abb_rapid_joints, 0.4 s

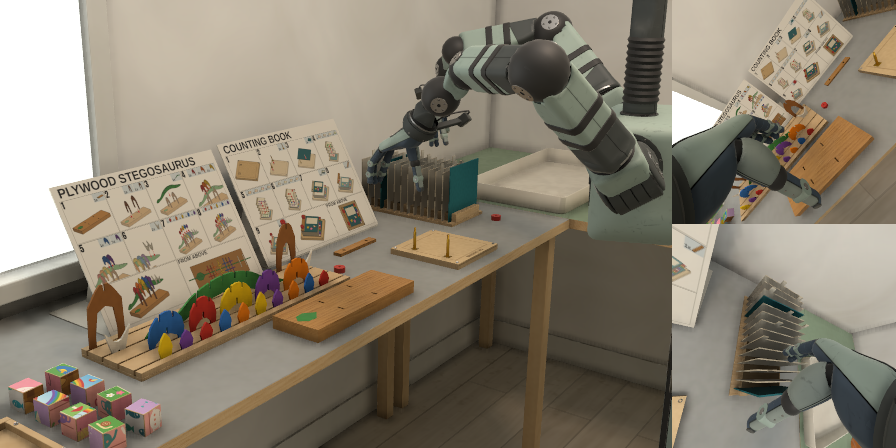R joints 145 34 12 79 63 -26 -3, 503 -473 219, -16 18 -97, 44 -87 -23, 81, tips 12 -11 103, 20 89 104, 6 89 105, -8 34 55. L joints 147 39 55 117 50 -9 -34, 482 131 266, 1 0 -100, -91 41 -1, 81, tips 13 10 103, 18 -89 104, 3 -89 105, -11 -90 102. Torso joints 650. Base. Camera 144 1756 694, 26 -92 -30, -96 -27 0
T_ROB_R: MoveAbsJ [145.5,33.8,11.9,79.1,63.4,-25.5,-2.9], vmax, fine, tool0;
T_ROB_R: g_MoveTo 80.6;
T_ROB_R: Set_thumb [12.4,-10.6,103.2];
T_ROB_R: Set_index [20.0,89.2,104.3];
T_ROB_R: Set_middle [5.7,89.0,105.2];
T_ROB_R: Set_ring [-8.4,33.8,55.5];
T_ROB_L: MoveAbsJ [146.9,38.9,54.9,117.4,49.8,-9.4,-33.6], vmax, fine, tool0;
T_ROB_L: g_MoveTo 80.6;
T_ROB_L: Set_thumb [12.6,10.3,103.3];
T_ROB_L: Set_index [17.8,-89.0,104.3];
T_ROB_L: Set_middle [3.4,-89.5,105.3];
T_ROB_L: Set_ring [-10.6,-90.1,102.1];
Set_torso [650.0];
Set_base [0.0,0.0,0.0];

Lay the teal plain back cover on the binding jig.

T_ROB_R: MoveAbsJ [141.8,32.0,10.8,74.5,69.5,-26.4,8.4], vmax, fine, tool0;
T_ROB_R: Set_thumb [12.5,-10.2,102.8];
T_ROB_R: Set_index [19.9,89.3,104.5];
T_ROB_R: Set_middle [5.6,88.6,105.1];
T_ROB_R: Set_ring [-8.4,33.8,55.6];
